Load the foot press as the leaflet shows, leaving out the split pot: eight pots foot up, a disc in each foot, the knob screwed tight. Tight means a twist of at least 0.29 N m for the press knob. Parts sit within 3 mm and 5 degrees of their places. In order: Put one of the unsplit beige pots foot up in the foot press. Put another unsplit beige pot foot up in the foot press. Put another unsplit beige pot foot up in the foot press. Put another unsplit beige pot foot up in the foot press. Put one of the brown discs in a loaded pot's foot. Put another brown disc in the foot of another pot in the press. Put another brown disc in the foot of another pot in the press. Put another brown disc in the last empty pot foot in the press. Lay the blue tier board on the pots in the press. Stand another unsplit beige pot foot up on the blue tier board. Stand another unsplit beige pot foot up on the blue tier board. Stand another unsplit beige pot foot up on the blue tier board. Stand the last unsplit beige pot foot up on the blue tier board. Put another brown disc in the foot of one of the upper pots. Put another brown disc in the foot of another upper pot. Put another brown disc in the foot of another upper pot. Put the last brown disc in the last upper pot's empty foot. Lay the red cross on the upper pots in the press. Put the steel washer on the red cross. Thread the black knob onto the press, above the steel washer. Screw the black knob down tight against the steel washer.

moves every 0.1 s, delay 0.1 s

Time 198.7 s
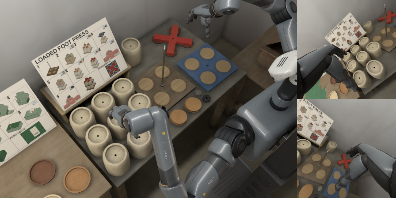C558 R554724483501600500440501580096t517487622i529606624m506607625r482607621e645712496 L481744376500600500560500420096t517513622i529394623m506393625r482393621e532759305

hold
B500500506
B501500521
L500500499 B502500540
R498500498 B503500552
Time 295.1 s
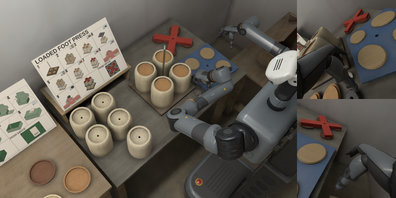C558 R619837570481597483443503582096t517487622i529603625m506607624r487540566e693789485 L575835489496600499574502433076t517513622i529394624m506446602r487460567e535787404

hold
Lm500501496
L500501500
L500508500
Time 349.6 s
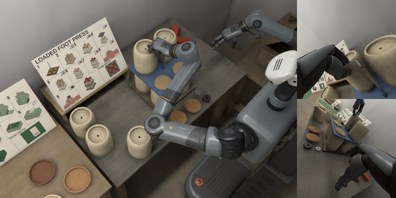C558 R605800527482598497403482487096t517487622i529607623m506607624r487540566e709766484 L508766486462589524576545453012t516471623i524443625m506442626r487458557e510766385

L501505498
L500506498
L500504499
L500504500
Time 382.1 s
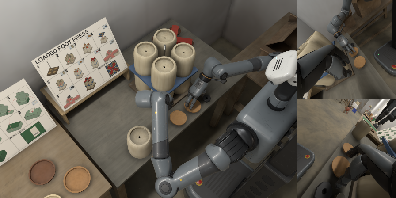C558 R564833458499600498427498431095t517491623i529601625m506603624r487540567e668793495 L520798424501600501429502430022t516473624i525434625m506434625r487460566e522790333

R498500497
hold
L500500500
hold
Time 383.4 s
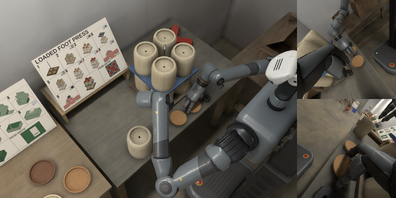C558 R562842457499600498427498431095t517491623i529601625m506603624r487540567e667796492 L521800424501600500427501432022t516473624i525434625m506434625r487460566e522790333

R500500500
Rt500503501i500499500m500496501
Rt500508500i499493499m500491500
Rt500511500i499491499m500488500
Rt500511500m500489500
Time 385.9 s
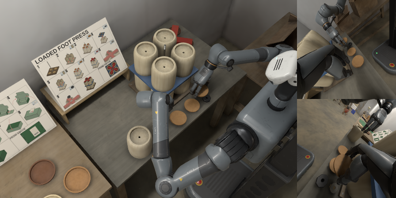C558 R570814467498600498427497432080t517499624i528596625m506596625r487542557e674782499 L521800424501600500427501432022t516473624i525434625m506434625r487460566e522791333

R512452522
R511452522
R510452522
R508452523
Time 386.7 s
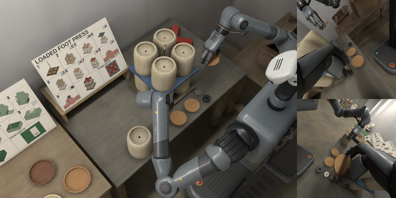C558 R577774487498600497427497431080t517499624i528596625m506596625r487542557e673766506 L521800424501600500427501432022t516473624i525434625m506434625r487460566e522790333

R479469526
R469472526
R461476525
R456479523
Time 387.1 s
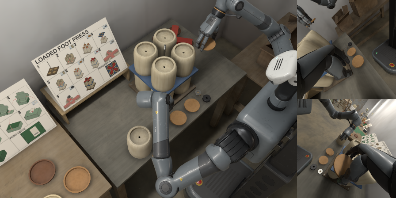C558 R569760498499600497428497431080t517499624i528596625m506596625r487542557e659760510 L521800424501600500427500432022t516473624i525434625m506434625r487460566e522790333

R453483520
R452486518
R450491517
R450495516
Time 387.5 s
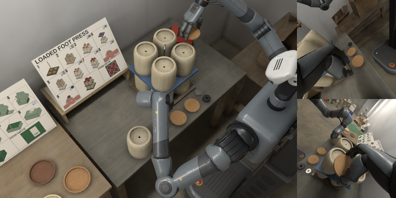C558 R549752507500600497428498431080t517499624i528596625m506596625r487542557e637752510 L521800424501600500427500432022t516473624i525434625m506434625r487460566e522790333

R452503516
R457512515
R465521512
R474525509
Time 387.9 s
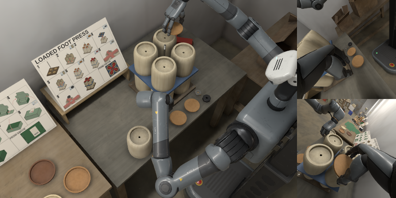C558 R529753513500600497428498431080t517499624i528596625m506596625r487542557e617744503 L521800424501600500427500432022t516473624i525434625m506434625r487460566e522790333

R485524506
R492520504
R498516502
R499512500
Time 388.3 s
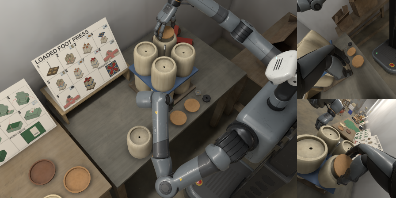C558 R521763515500600498428498431080t517499624i528596625m506596625r487542557e611745499 L521800424501600500427500432022t516473624i525434625m506434625r487460566e522790333

R500507500
hold
R501502500
hold
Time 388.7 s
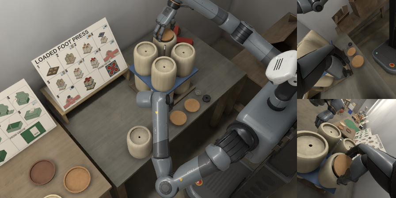C558 R521766515499600498428498431080t517499624i528596625m506595625r487542557e612747499 L521800424501600500427501432022t516473624i525434625m506434625r487460566e522790333

hold
R500502499 L501502501t501505500i500495500m500495500
R499502499 L502504502t501510500i501489500m500489500
L504506503t500515500i501485500m500485500
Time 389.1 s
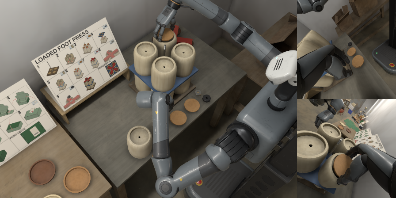C558 R521766515499600498427498431080t517499624i528596625m506595624r487542557e612747500 L521801424501600500427501432024t516474624i525433625m506433625r487460566e522790333

Rt500511501i500497501m500494500r500501500 L506508504t500517500i502483500m500483500
Rt500504500i500499500m500498500r500501500 L506510504t500518500i502483500m500483500
Rt500499500i500501500m500501500r500499500 L507512505t500518500i502483500m500482500
Rt500499500i500501500m500501500r500499500 L508513506t500515500i501485500m500484500
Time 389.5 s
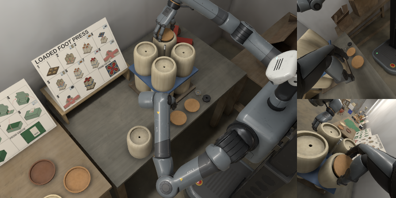C558 R521766515499600498427498431081t517498624i528596626m506595624r486543557e612747499 L523804425501600500427500432063t517493624i527413625m506413625r487460566e523792333

R500500500t500498500i500502500m500502500 L509515507t500510499
R500494500t500498500i500502500m500503500 L511517507500499500500t500505499i500496499
R500485499t500496500i500503500m500505500 L511518507500498500500e507510502
R504477496m500505500r500499502 L511518507500498500500
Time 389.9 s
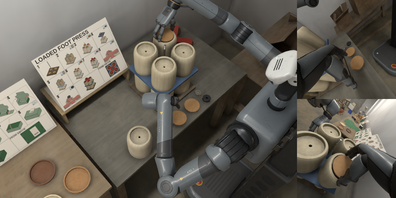C558 R521765515499600498428498431086t516496624i528599625m506598624r487542557e611746499 L527811428501600500427500431094t517508623i529399625m506398625r487460566e525794333

R510473493t501497500i500502500r500499505e509489505 L512519508500498500500
R520473488r500500506e519496512 L513519508500498500500
R530478484i500501500r500499506 L513519508501497500500
R538485479i500502499r500499505 L512519507
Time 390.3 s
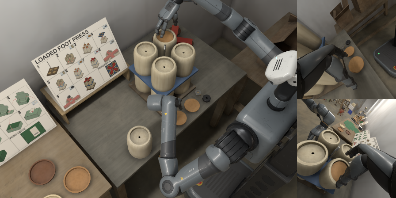C558 R525754512499600498428498431093t517492623i528600625m506602624r487541561e615743501 L532819431501600499430500429093t516509623i528402626m506397625r487460566e528798334

R543490476 L512518507501498501500
R545497474t500499500r500500502 L510516506500498501500
R545505473i500501500 L510515505500498500500
R543512473 L509513505
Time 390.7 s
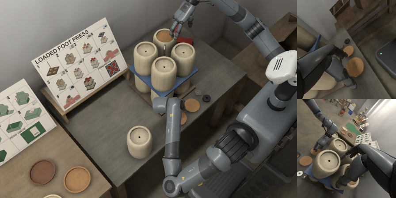C558 R542750503498600499427498431094t517491623i529602624m506603624r487540566e632750508 L537827435500600500432500427093t516509623i528402626m506397625r487460566e531801334

R542517473e545517504 L507512504500498500500
R540521473 L505510504
R538525474 L506508503
R534531476 L504505502501499500500
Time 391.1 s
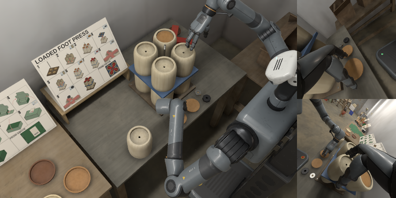C558 R561756492498600498427498431095t517491623i529603625m506603624r487540566e651758510 L540832437501600500434500425093t516509623i528402626m506397625r487460566e533803335

R530537478500500499500 L503504502
R524542481
R518546484 L500501500
R512549487500500499500
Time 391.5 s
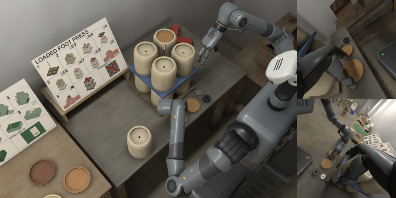C558 R574771483498600499427498432095t517491623i529603625m506603624r487540566e668766507 L542834438501600501434501424093t516509623i528402626m506397625r487460566e534804335

R508549490
R504544493
R502538496
R500528497
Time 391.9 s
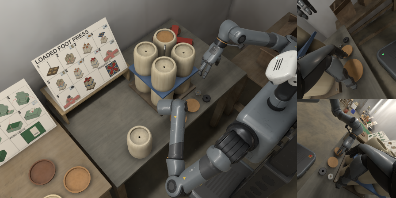C558 R578792478499600499427499432095t517491623i529603625m506603624r487540566e678773502 L541834437501600501435501424093t516509623i528402626m506397625r487460566e534804335

R500518498
R500509499
R500504500
hold
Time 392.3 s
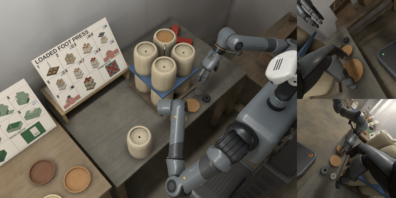C558 R578800477499600499427498432095t517491623i529603625m506603624r487540566e680776500 L541834437501600501434501424093t516509623i528402626m506397625r487460566e534804335

hold
hold
L501506500
L501512500
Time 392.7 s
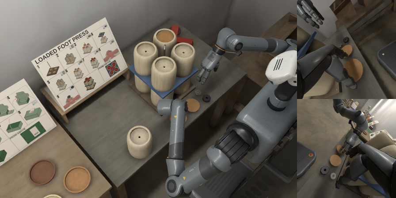C558 R578801477499600499427498432095t517491623i529603625m506603624r487540566e680776500 L541834437501600501434501424093t516509623i528402626m506397625r487460566e534804335

L501515500
L500515501
L500513500
L500510500
